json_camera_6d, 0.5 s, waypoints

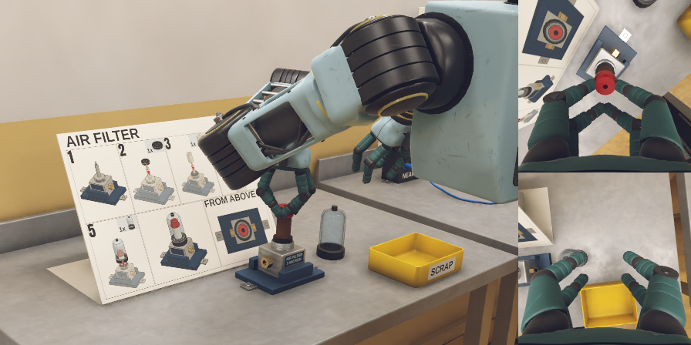R 233 -6 1597, -31 76 57, 80 -11 59, 50, tips 18 -33 131, 19 33 131, -19 33 131, -19 -33 131. L 44 66 1424, -6 96 27, 98 11 -17, 19, tips 18 18 130, 19 -17 131, -19 -6 127, -19 5 127. Base. Camera 585, 6 -96 -27
{"right": {"position": [0.233, -0.006, 1.597], "rotation": [-0.518, -0.638, 0.570, 0.796, -0.115, 0.594], "gripper": 0.050, "thumb": [0.018, -0.033, 0.131], "index": [0.019, 0.033, 0.131], "middle": [-0.019, 0.033, 0.131], "ring": [-0.019, -0.033, 0.131]}, "left": {"position": [0.044, 0.066, 1.424], "rotation": [0.188, -0.252, 0.949, 0.980, 0.109, -0.165], "gripper": 0.019, "thumb": [0.018, 0.018, 0.130], "index": [0.019, -0.017, 0.131], "middle": [-0.019, -0.006, 0.127], "ring": [-0.019, 0.005, 0.127]}, "base": [0.000, 0.000, 0.000]}

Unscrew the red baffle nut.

{"right": {"position": [0.234, -0.006, 1.597], "rotation": [-0.518, -0.637, 0.571, 0.796, -0.113, 0.595], "gripper": 0.050, "thumb": [0.018, -0.034, 0.130], "index": [0.019, 0.033, 0.131], "middle": [-0.019, 0.033, 0.131], "ring": [-0.019, -0.033, 0.131]}, "left": {"position": [0.064, 0.064, 1.434], "rotation": [-0.908, -0.167, 0.383, 0.413, -0.223, 0.883], "gripper": 0.004, "thumb": [0.018, -0.004, 0.120], "index": [0.019, 0.018, 0.111], "middle": [-0.019, 0.016, 0.113], "ring": [-0.019, -0.017, 0.113]}, "base": [0.000, 0.000, 0.000]}
